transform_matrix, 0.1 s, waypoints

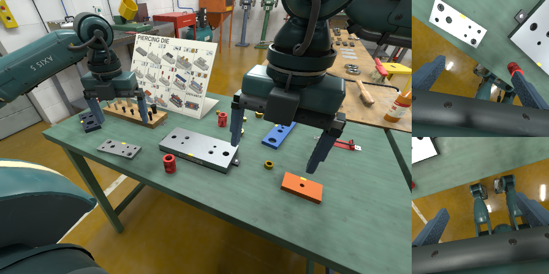R 346 61 227, 0 0 -100, 0 -100 0, 110. L 361 449 154, 0 0 -100, 49 -87 0, 110. Base. Head 30 39. Camera 103 42 429, 68 39 -62, 50 -87 0
right matrix: 1.000 0.000 0.002 0.346 0.000 -1.000 0.001 0.061 0.002 -0.001 -1.000 0.227; gripper: 0.110
left matrix: 0.871 0.491 0.004 0.361 0.491 -0.871 0.001 0.449 0.004 0.001 -1.000 0.154; gripper: 0.110
base: 0.000 0.000 0.000
head: 0.521 0.673

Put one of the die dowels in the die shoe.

right matrix: 1.000 0.000 0.000 0.347 0.000 -1.000 -0.001 0.062 0.000 0.001 -1.000 0.227
left matrix: 0.870 0.493 0.002 0.361 0.493 -0.870 -0.001 0.449 0.001 0.002 -1.000 0.154
base: 0.063 0.080 0.018
